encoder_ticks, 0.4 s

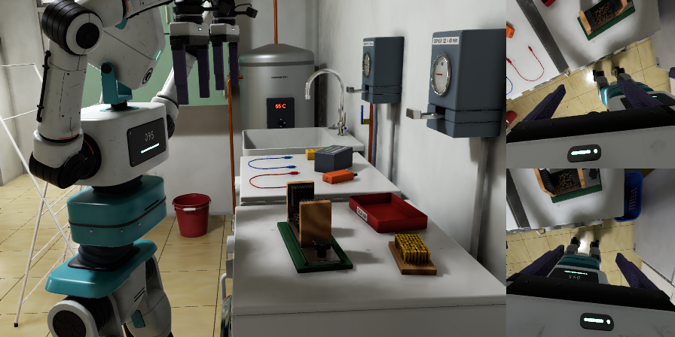R joints 157 14 -106 78 -27 106 -115, 302 -45 427, 0 0 -100, 0 -100 0, 128. L joints 166 37 -118 89 -32 115 -131, 300 222 434, 0 0 -100, 0 -100 0, 128. Torso joints 395. Base. Camera 717 -1067 533, -25 93 -26, 97 25 -3
3840,2207,842,2940,1746,3259,735,128,3942,2473,702,3059,1679,3358,562,128,395,0,0,2048

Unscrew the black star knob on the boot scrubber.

3840,2206,842,2940,1746,3259,735,128,3943,2474,702,3060,1679,3357,563,128,395,0,0,1889
